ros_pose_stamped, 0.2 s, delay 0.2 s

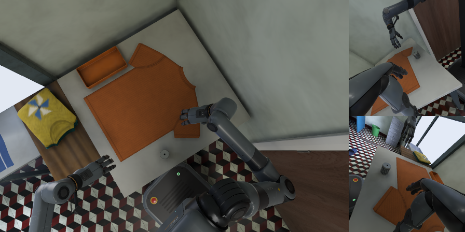R 289 -376 895, -7 -3 -100, 73 68 -7, 96, tips 17 -13 122, 29 106 123, 6 107 125, -18 107 121. L 432 62 934, 1 1 -100, 16 99 1, 96, tips 17 13 122, 29 -106 123, 6 -107 125, -18 -107 121. Base. Camera 269 -220 2049, 9 -9 -99, -73 -69 0
right_pose: {position: {x: 0.2886, y: -0.3764, z: 0.8946}, orientation: {x: -0.402, y: -0.915, z: 0.028, w: 0.026}}
right_gripper: {position: 0.0960}
right_thumb: {thumb_x: 0.0169, thumb_y: -0.0127, thumb_z: 0.1219}
right_index: {index_x: 0.0291, index_y: 0.1060, index_z: 0.1235}
right_middle: {middle_x: 0.0056, middle_y: 0.1070, middle_z: 0.1246}
right_ring: {ring_x: -0.0180, ring_y: 0.1068, ring_z: 0.1211}
left_pose: {position: {x: 0.4317, y: 0.0618, z: 0.9343}, orientation: {x: 0.081, y: 0.997, z: 0.004, w: 0.003}}
left_gripper: {position: 0.0960}
left_thumb: {thumb_x: 0.0169, thumb_y: 0.0126, thumb_z: 0.1220}
left_index: {index_x: 0.0291, index_y: -0.1060, index_z: 0.1235}
left_middle: {middle_x: 0.0056, middle_y: -0.1069, middle_z: 0.1246}
left_ring: {ring_x: -0.0180, ring_y: -0.1070, ring_z: 0.1210}
base: {forward: 0.0000, left: 0.0000, turn_left: 0.000}

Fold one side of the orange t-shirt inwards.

right_pose: {position: {x: 0.2756, y: -0.3248, z: 0.8605}, orientation: {x: -0.314, y: -0.949, z: -0.003, w: 0.003}}
right_thumb: {thumb_x: 0.0168, thumb_y: -0.0127, thumb_z: 0.1219}
left_pose: {position: {x: 0.4318, y: 0.0617, z: 0.9339}, orientation: {x: 0.081, y: 0.997, z: 0.004, w: 0.002}}
